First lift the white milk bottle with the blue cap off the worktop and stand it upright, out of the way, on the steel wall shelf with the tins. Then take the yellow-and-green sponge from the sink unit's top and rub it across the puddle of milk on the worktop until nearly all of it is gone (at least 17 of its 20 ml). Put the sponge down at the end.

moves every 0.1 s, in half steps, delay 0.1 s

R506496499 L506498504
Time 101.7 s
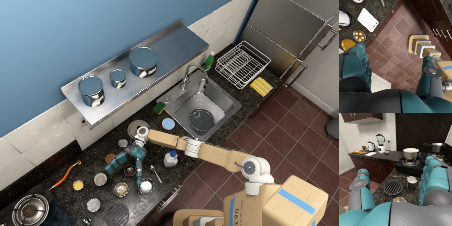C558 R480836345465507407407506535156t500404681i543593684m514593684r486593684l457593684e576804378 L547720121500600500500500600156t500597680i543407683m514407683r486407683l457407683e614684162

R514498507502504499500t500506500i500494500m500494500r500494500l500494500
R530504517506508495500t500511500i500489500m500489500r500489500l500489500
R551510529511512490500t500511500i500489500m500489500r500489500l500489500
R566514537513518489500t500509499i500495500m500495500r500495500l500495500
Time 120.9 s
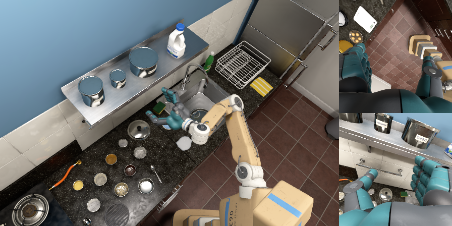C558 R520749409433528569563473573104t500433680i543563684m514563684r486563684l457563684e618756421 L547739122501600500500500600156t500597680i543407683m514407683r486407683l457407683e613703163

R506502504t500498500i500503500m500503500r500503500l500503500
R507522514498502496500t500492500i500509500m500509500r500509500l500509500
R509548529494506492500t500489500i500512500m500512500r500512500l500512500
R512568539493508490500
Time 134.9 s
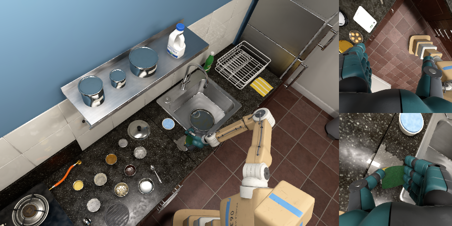C558 R587892429462585536536478591055t500454681i543536684m514536684r486536684l457536684e672779417 L548739122501600500500500600156t500597680i543407683m514407683r486407683l457407683e612703163

R482498433
R481498432
R484498434
R485498441
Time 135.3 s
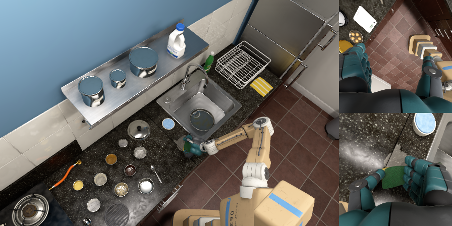C558 R583892415463585536536478591055t500454681i543536684m514536684r486536684l457536684e678794412 L548739122501600500500500600156t500597680i543407683m514407683r486407683l457407683e612703163

R486498447
R487498453
R491500467
R496500482
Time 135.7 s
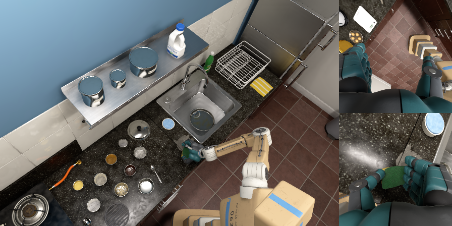C558 R581892405462585536536478591055t500454681i543536684m514536684r486536684l457536684e681809403 L548739122501600500500500600156t500597680i543407683m514407683r486407683l457407683e612703163

hold
hold
hold
hold
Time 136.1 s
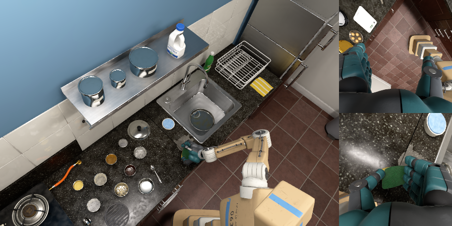C558 R580892404463586536536478591055t500454681i543536684m514536684r486536684l457536684e682812401 L548739122501600500500500600156t500597680i543407683m514407683r486407683l457407683e612703163

hold
hold
hold
hold
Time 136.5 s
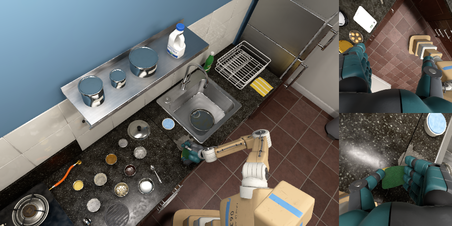C558 R580892404463586536536478591055t500454681i543536684m514536684r486536684l457536684e682812401 L548739122501600500500500600156t500597680i543407683m514407683r486407683l457407683e612703163

hold
hold
R502498499500500500500t500502500i500499500m500499500r500499500l500499500
Rt500494501i500509501m500509501r500509501l500509501
